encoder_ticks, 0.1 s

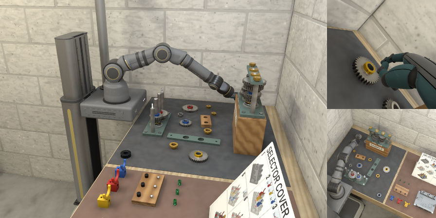R joints -10 62 -1 63 54 3 -55, 721 128 869, 27 6 -96, 94 20 28, 0, tips 27 65 79, 24 92 102, 5 34 54. Torso joints 556. Base. Camera 585 -1289 1478, -19 89 -41, 98 20 0
1939,2750,2041,2770,2657,2081,1427,0,27,65,79,24,92,102,5,34,54,556,0,0,2048

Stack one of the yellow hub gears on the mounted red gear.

1926,2781,2023,2733,2662,2089,1439,0,27,65,79,24,92,102,5,33,54,556,0,0,2048
